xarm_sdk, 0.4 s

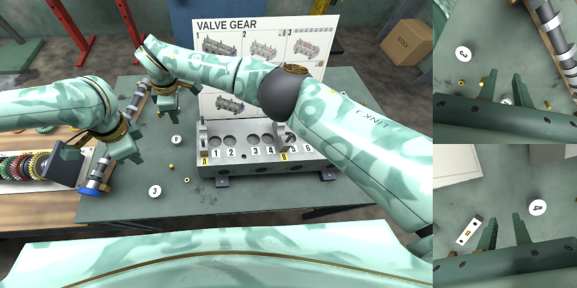R 512 108 63, 0 0 -100, -100 -1 0, 28. L 363 201 91, 1 0 -100, 89 46 1, 28. Base. Head -3 61. Camera 146 -4 520, 49 -3 -87, -6 -100 0
right.set_servo_cartesian([512.4, 107.8, 62.8, 180.0, 0.1, -89.6])
right.set_gripper_position(215)
left.set_servo_cartesian([363.2, 201.1, 90.8, 179.6, 0.2, 117.2])
left.set_gripper_position(216)
base.move(0.0, 0.0, 0.0)
head.move(-3.5, 60.9)

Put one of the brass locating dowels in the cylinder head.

right.set_servo_cartesian([491.6, 110.3, 75.9, 180.0, 0.2, -91.4])
left.set_servo_cartesian([405.8, 239.7, 95.8, 179.5, -0.1, 111.5])
base.move(0.0, -0.1, 0.0)
